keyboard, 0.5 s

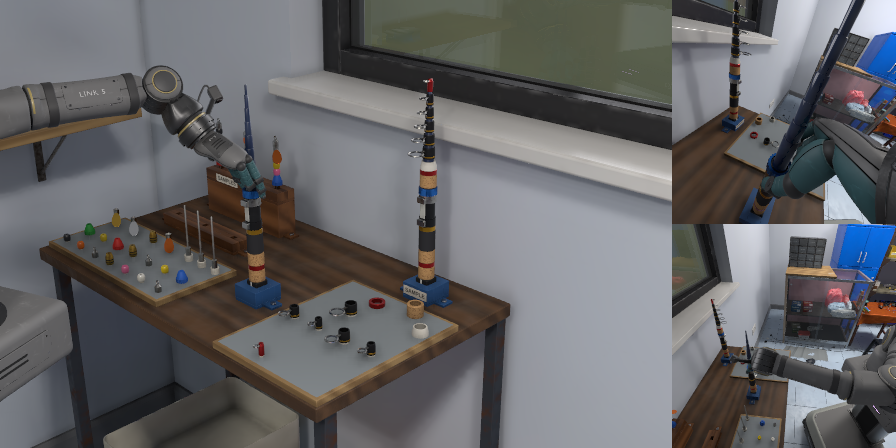R -147 544 1478, 35 89 30, 63 1 -78, 24, tips 12 14 105, 13 64 106, 6 38 57. Base. Camera 748, -1 38 92, 100 2 0

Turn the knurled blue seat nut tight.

> d1 f2 s3 q38 middle 0 -2 4
